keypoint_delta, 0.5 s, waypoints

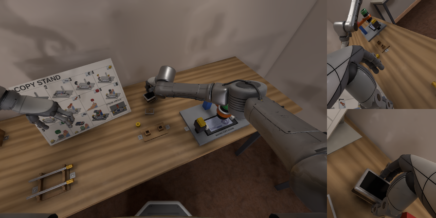R -62 640 611, 0 100 0, -59 0 80, 52, tips 13 16 134, 26 85 135, 7 85 135, -11 44 66. L -410 491 304, 1 100 0, -97 0 -23, 72, tips 11 -7 134, 25 -95 136, 7 -95 135, -11 -43 71. Base. Head 0 52. Camera 679, 0 79 62, 100 0 0

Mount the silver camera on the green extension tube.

R581434458498499520499499482t501525495i499487498m499487497r500501495 L501499499495501500504501502t500500500i500500500m500500500r500500499 B500500500
